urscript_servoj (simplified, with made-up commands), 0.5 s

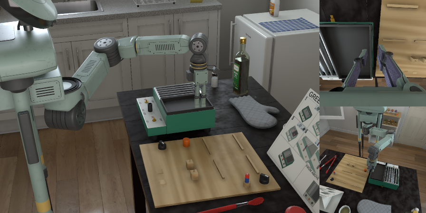R joints -58 105 86 88 75 94 -24, 765 124 163, 0 0 -100, -11 -99 0, 28. Torso joints 618. Base. Camera 150 -1312 939, 27 85 -45, 95 -31 -4
servoj([-1.0169, 1.8318, 1.5008, 1.5290, 1.3120, 1.6470, -0.4209])
rq_move(195)
set_torso([0.618])
set_base([0.000, 0.000, 0.0000])

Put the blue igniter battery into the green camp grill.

servoj([-0.8142, 1.8400, 1.5292, 1.5716, 1.2987, 1.6053, -0.6577])
set_base([0.000, 0.000, 0.0001])
